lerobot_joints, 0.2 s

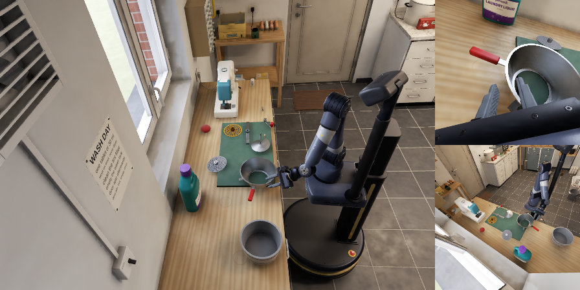R joints -52 16 130 -93 41 -79, 383 176 116, 80 -5 -60, 29 -84 45, 34. Torso joints 511. Base. Camera 374 1144 1371, 19 -69 -70, -98 -16 -10
{"j1.pos": -52.0, "j2.pos": 15.9, "j3.pos": 129.8, "j4.pos": -93.0, "j5.pos": 41.1, "j6.pos": -79.2, "grip.pos": 31, "t1.pos": 511.5, "forward.pos": 0.0, "left.pos": 0.0, "turn_left.pos": 0.0}

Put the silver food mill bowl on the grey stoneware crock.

{"j1.pos": -48.3, "j2.pos": 20.3, "j3.pos": 128.5, "j4.pos": -100.0, "j5.pos": 39.7, "j6.pos": -74.2, "grip.pos": 31, "t1.pos": 511.4, "forward.pos": 0.0, "left.pos": 0.0, "turn_left.pos": 0.0}
